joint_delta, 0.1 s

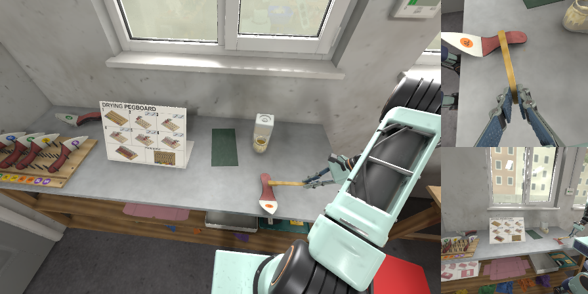R joints 33 57 -12 93 44 61 12, 440 -202 57, 6 54 -84, 99 5 11, 13. Torso joints 409. Base. Head 6 49. Camera -1 144 762, 65 7 -75, 10 -99 0

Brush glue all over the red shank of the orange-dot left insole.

R496503498496498502511497 B500500500 E499500
